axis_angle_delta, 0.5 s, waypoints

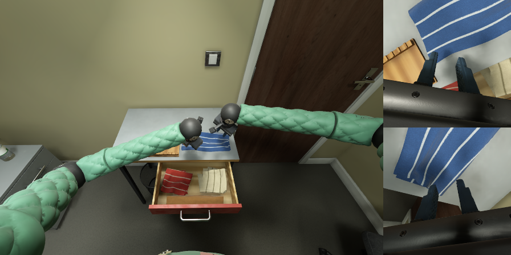R 715 -164 880, 34 2 -94, 65 72 25, 32. L 645 3 875, 39 0 -92, -63 -72 -27, 32. Base. Head 0 46. Camera 144 -2 1516, 69 0 -72, 0 -100 0

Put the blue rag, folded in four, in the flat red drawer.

right position: 2.7 2.7 -0.2; rotation: -0.11 0.60 0.79 19.4; gripper: 3.5
left position: 0.7 -2.6 -0.2; rotation: -0.28 0.42 0.86 17.2; gripper: 3.6
base: 0.0 0.0 0.0
